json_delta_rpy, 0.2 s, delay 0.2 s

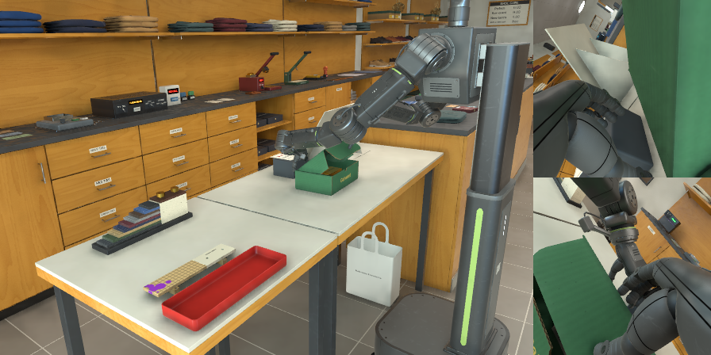R 420 102 973, 19 15 -97, 76 60 24, 55, tips 12 5 105, 18 73 105, 3 73 105, -11 74 102, -23 75 92. L 578 168 884, 28 -31 -91, -6 94 -34, 65, tips 12 0 104, 17 -78 105, 3 -78 105, -11 -78 102, -23 -79 90. Base. Camera -438 1532 1372, 63 -72 -31, -76 -65 -3

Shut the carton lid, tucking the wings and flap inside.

{"right": {"position": {"x": 5.0, "y": -1.7, "z": -6.7}, "rotation": {"roll": 3.5, "pitch": -4.4, "yaw": 0.7}, "grip": 0.67, "index": {"index_x": -0.1, "index_y": -0.4, "index_z": 1.1}}, "left": {"position": {"x": -5.8, "y": -1.2, "z": -1.2}}}
